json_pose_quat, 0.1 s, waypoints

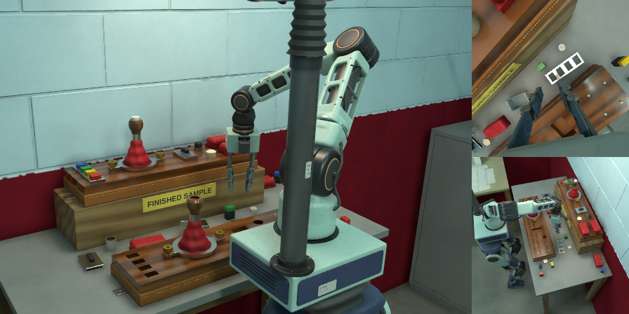R 468 -125 143, 11 -4 -99, -47 -89 -1, 40. Base. Camera -784 778 751, 77 -55 -32, -57 -82 3
{"arm": {"position": [0.468, -0.125, 0.143], "rotation": [0.009, 0.969, -0.239, 0.058], "gripper": 0.040}, "base": [0.000, 0.000, 0.000]}

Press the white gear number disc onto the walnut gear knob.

{"arm": {"position": [0.508, -0.193, 0.107], "rotation": [0.005, 0.994, -0.069, 0.082]}, "base": [0.000, 0.001, 0.001]}
